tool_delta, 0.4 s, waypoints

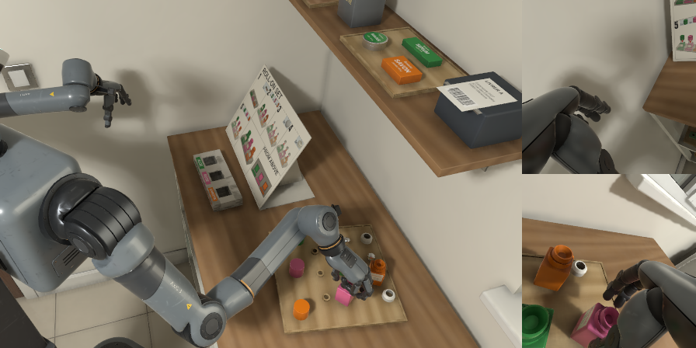R 247 983 611, 0 100 0, 81 0 -58, 54, tips 17 12 124, 27 82 125, 6 82 124, -13 40 67. L -430 823 1111, 0 100 1, -24 1 -97, 96, tips 17 13 122, 29 -106 123, 6 -107 125, -18 -107 121. Camera 1059, 1 70 72, 100 -2 0

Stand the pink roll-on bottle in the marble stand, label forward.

R499500520500500500500t500500500i500500500m500500500r500500499 L500500500
